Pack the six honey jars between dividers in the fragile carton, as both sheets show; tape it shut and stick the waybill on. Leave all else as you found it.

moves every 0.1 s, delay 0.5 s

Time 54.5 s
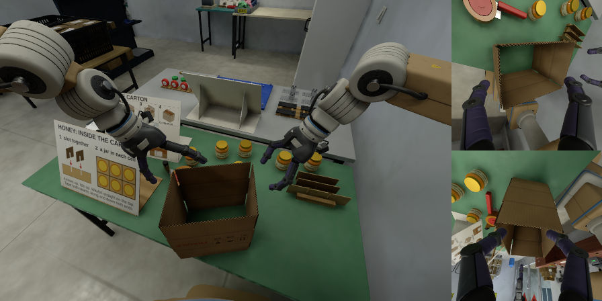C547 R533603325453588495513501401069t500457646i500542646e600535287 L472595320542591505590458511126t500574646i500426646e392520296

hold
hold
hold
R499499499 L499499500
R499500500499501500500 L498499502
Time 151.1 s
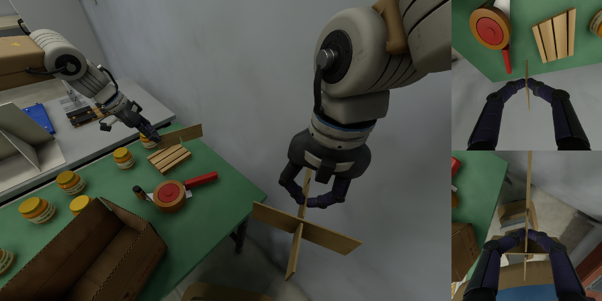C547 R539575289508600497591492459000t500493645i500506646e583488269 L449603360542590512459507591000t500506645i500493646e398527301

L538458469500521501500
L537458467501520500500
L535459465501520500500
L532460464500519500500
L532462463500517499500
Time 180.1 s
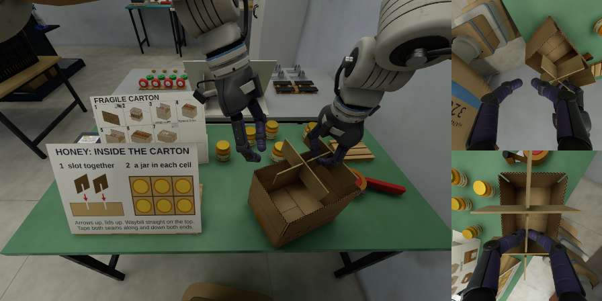C547 R561588324506599514540511409000t500493645i500506646e593501277 L519565309536590477543506590014t500516646i500485646e442503302

R496508491
R497509494497500501500
R499511500493500502500
R500517505489499502500
R501523508488499502500
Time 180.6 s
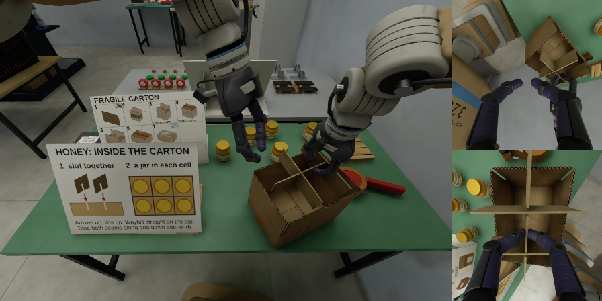C547 R561597324506599516540513409000t500493645i500506646e595506280 L519565309536591477543506590014t500516646i500485646e442503302

R501528507490500501500
R501532504493500500500
R500531501497500500500
R500529499
R500530499
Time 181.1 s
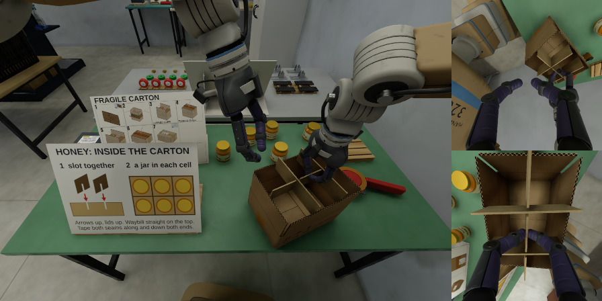C547 R560603323504600507540505408000t500493645i500506646e593511283 L519565309536591477543506590014t500516646i500485646e442503302

R500534499
R500539499
R500539498
R499533499
R499526499t500516492i500475485e496527502
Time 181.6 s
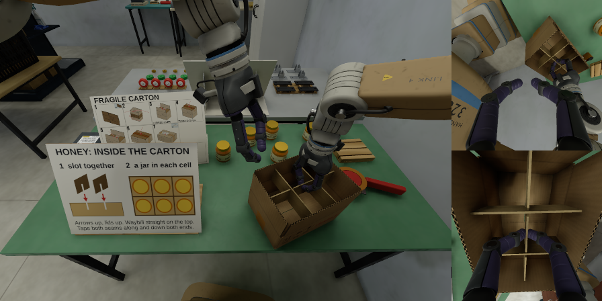C547 R561619325503600495540495409000t500493645i500506646e588523288 L519565309536591477543505590014t500516646i500485646e442503302

R500514499t500505498i500491496
Rt500499500i500501500
Rt500497500i500503500
Rt500495500i500504500
Rt500493500i500507500
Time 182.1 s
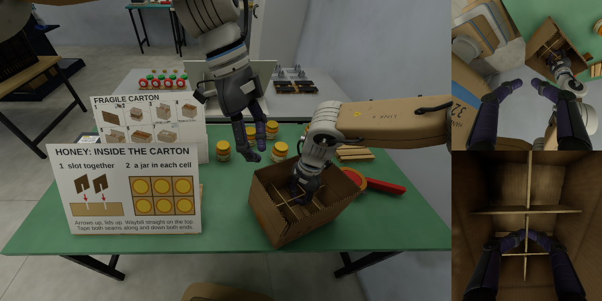C547 R561637325503600495540495408000t500493645i500506646e585537291 L519565309536590477543506590014t500516646i500485646e442503302

Rt500495500
hold
hold
Rt500500501
hold
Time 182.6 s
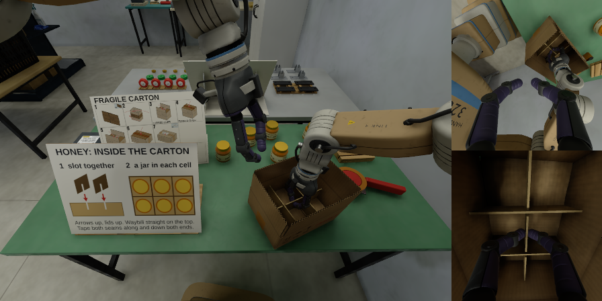C547 R561643325503600496540495408003t500489645i500509646e585541291 L519565309536590477543506590014t500516646i500485646e442503302

hold
hold
hold
hold
hold
R499499499
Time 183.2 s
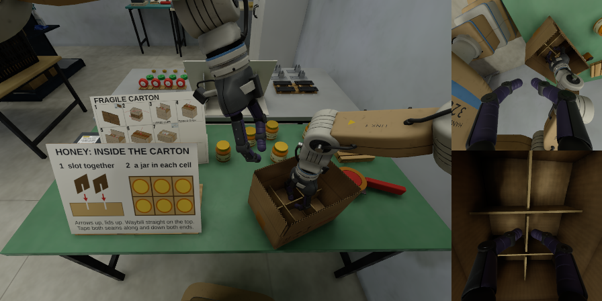C547 R561642325503600496540495408014t500484646i500515647e585541291 L519565309536590477543506590014t500516646i500485646e442503302

hold
R500499499
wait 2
R500488499
R500476499
R500463499
R499456498
R500450499
R500448498
R500447498
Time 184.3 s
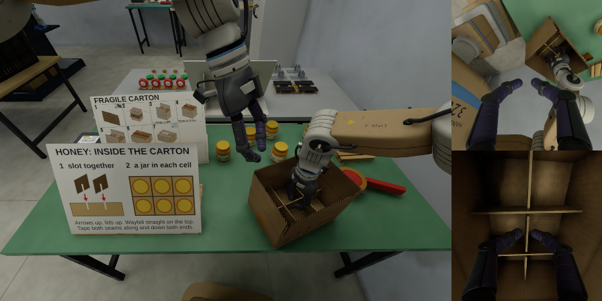C547 R561641325503600496540495408014t500484646i500515647e586540291 L519565309536590477543506590014t500516646i500485646e442503302

R500447499
R499447499
R499450499e489467489
R499468498e489476492
hold
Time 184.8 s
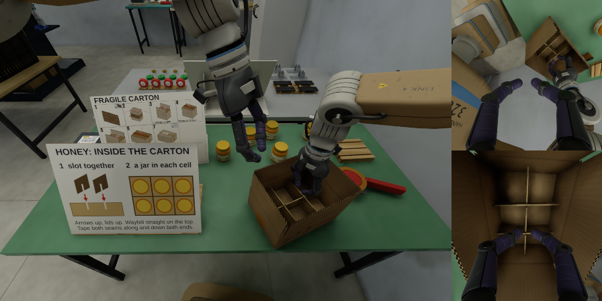C547 R561619325503600497540496408014t500484646i500515647e589525289 L519565309536590477543506590014t500516646i500485646e442503302

hold
hold
hold
hold
B502498498
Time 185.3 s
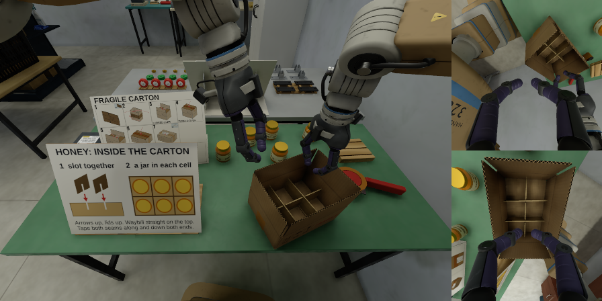C547 R561595325503600497540496408014t500484646i500515647e588509283 L519565309536590477543506590014t500516646i500485646e442503302

B506490491
R501499499 B513479481
B520469471
B525460463
B530451456
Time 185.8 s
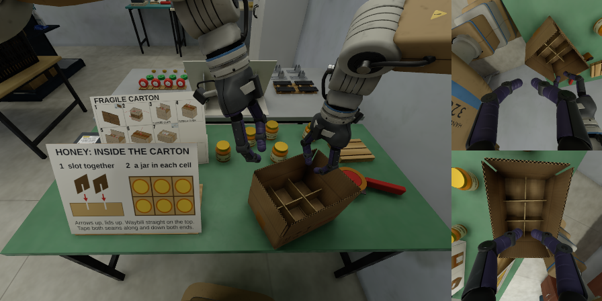C547 R561595325503600496540495408014t500484646i500515647e587509283 L519565309536590477543506590014t500516646i500485646e442503302

B533445450
B535443448
B535442447
B534444449
B531449453
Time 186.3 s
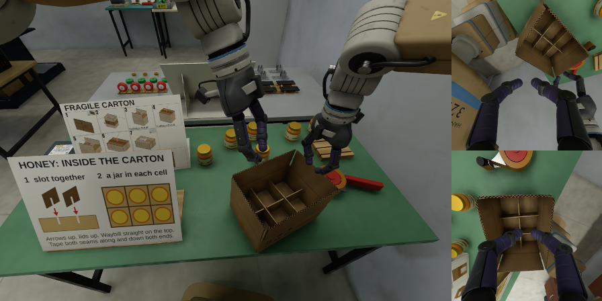C547 R562595326503600496540495408014t500484646i500515647e588509283 L520565310536590477543506590014t500516646i500485646e444503302

B527456459
B522465468
B516476478
B508487488
hold
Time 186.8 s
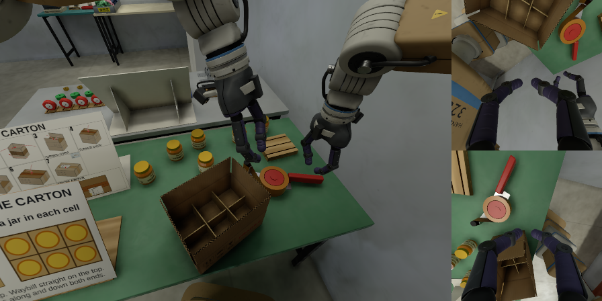C547 R561595325503600496540495408014t500484646i500515647e587509283 L519565309536591477543506590014t500516646i500485646e441503301

hold
hold
hold
hold
hold
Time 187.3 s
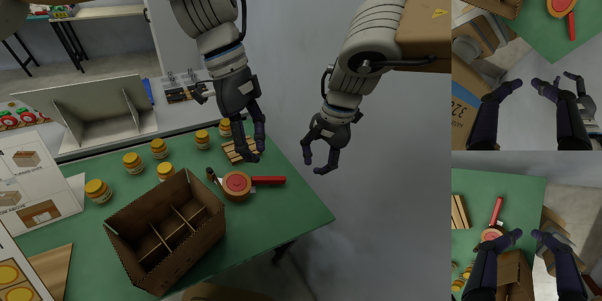C547 R560595325502600496540495408014t500484646i500515647e586509282 L518565309536591477543506590014t500516646i500485646e439503301

hold
hold
hold
hold
L485511515499492501500t500508500i500492500
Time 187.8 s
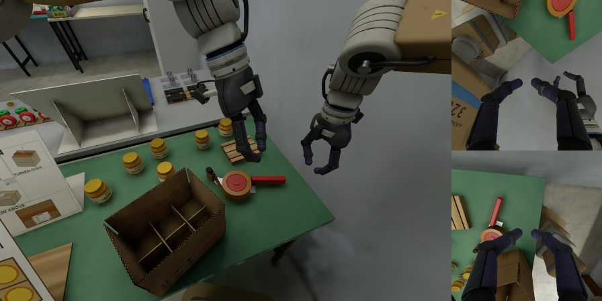C547 R561595325503600496540495408014t500484646i500515647e587509283 L519565309536590477543506590014t500516646i500485646e442503302

L469523530498483503500t500519500i500480500
L460529537497479504500t500528500i500471500
L458528535498479504500t500522500
L457527534498478504500
L457525532499478504500
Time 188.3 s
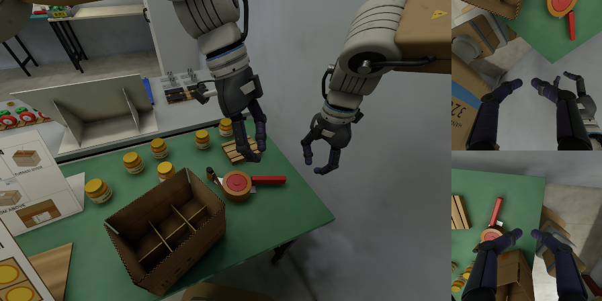C547 R561595325503600496540495408014t500484646i500515647e587509283 L519565309536590477543506590014t500516646i500485646e442503302

L455525532500478504500
L453524530500478504500
L452523530501477504500
L452522529501476503500
L452521527501476503500
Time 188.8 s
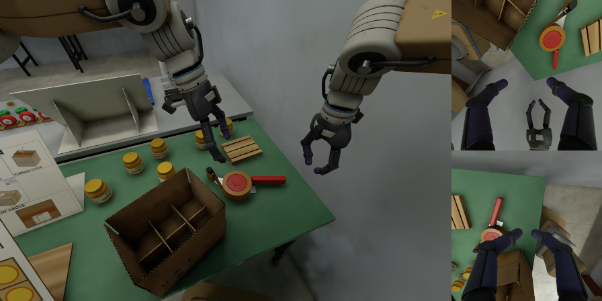C547 R561595325503600496540495408014t500484646i500515647e588509283 L501579327537592486509511599070t500544646i500457647e428512306

L450521527502476503500e477510494
L451521525502476503500
L450521525502475502500
L450522523502475502500
L449523522503474502500
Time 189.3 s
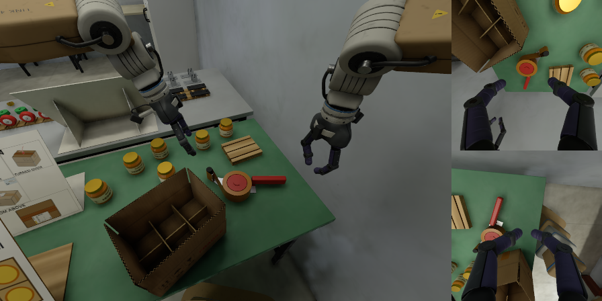C547 R561595325503600496540495408014t500484646i500515647e588509283 L476592344535594500469512594073t500545646i500455646e412520306

L451524519503475502500
L451526517503475502500
L450528515503475503500
L450530512503475503500
L451531509504476503500
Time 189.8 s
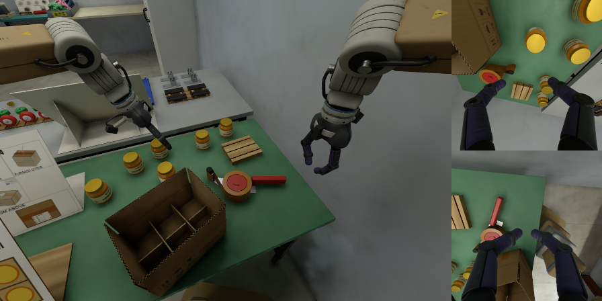C547 R561595325503600496540495408014t500484646i500515647e588509283 L452603357528595514434509575073t500545646i500455646e400527302

L453531506504478502500
L470519503503486502500
L490505500
hold
L502498498500500500500
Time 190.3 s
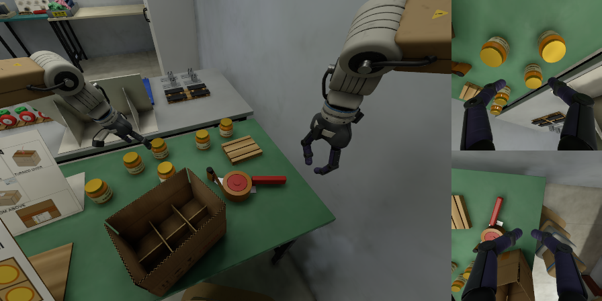C547 R561595325503600496540495408014t500484646i500515647e588509283 L423619367514595529406503535073t500545646i500455646e393536299

hold
hold
hold
L502498499
L502506498t500497500i500504500e505502504
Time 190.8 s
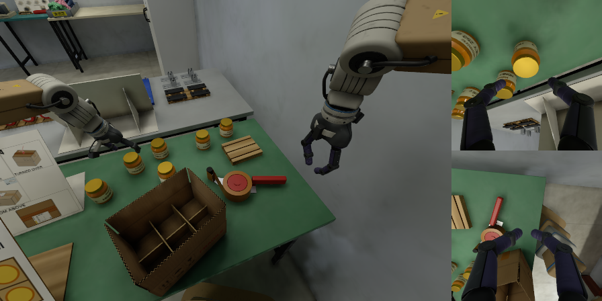C547 R561595325503600496540495408014t500484646i500515647e588509283 L409628369505594534401500514073t500545646i500455646e390542297

L502519497t500492500i500512500e506508503
L502526497t500498500i500503500
L501523497t500490499i500513499
L501513498t500499500i500498500
L501504498t500501500
hold
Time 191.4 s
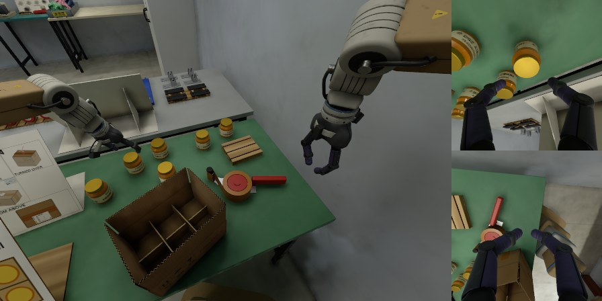C547 R561595325503600496540495408014t500484646i500515647e588509283 L410628369505594534401500514073t500545646i500455646e391542297

L501498499t500502500
Lt500495500i500505500
Lt500495500i500505500
Lt500495500i500505500
Lt500500501i500505500
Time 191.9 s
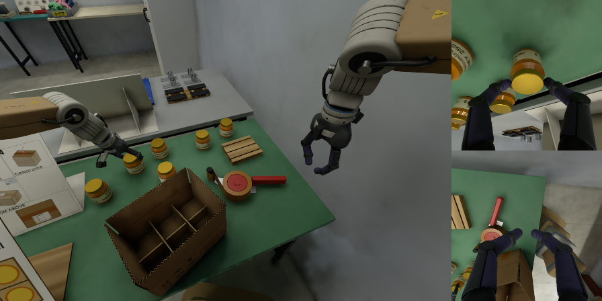C547 R561595325503600496540495408014t500484646i500515647e588509283 L410639369505594533401500514058t500538646i500463646e392547298

Lt500501500i500505500
Li500505500
Lt500495499i500506499
Lt500484497i500519495
Lt500476494i500531489
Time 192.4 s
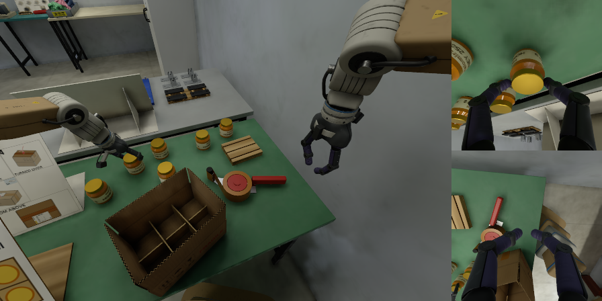C547 R561595325503600496540495408014t500484646i500515647e588509283 L410639369505594534401500514055t500536646i500465647e392547298

Lt500474492i500535486
Lt500474493i500537486
L501497498
Lt500475493
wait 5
L502496499
hold
hold
L501496499
hold
L501494499
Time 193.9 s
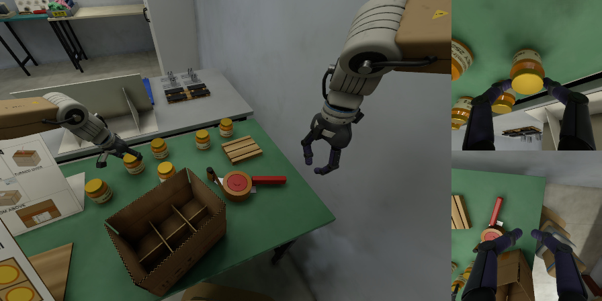C547 R561595325503600496540495408014t500484646i500515647e588509283 L410639369505594534401500514048t500534646i500469646e392547298

L500485498
L502473497501501500500
L509457493501503500500
L517445489500505500500
L522441486499504500500
